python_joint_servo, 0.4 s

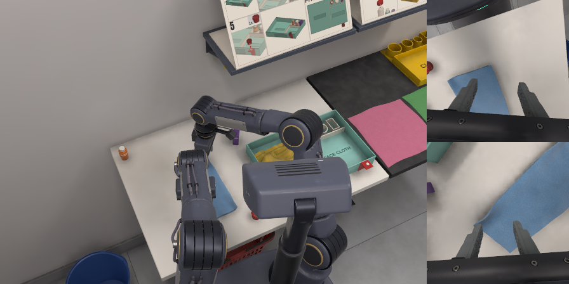R joints -20 40 6 77 -23 73 -16, 516 -55 92, 0 0 -100, -76 65 0, 47. L joints -91 29 -69 110 9 67 -4, 333 59 127, 0 0 -100, 38 93 0, 63. Torso joints 406. Base. Camera -293 269 1274, 57 -24 -79, -42 -91 -2
right.servo_j([-0.350, 0.702, 0.101, 1.337, -0.397, 1.281, -0.280])
right.gripper.move(0.047)
left.servo_j([-1.583, 0.498, -1.204, 1.924, 0.156, 1.169, -0.067])
left.gripper.move(0.063)
torso.move(0.406)
base.move(0.000, 0.000, 0.000)

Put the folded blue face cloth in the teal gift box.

right.servo_j([-0.345, 0.679, 0.164, 1.409, -0.431, 1.262, -0.480])
right.gripper.move(0.050)
left.servo_j([-1.552, 0.388, -1.239, 1.921, 0.034, 1.200, -0.208])
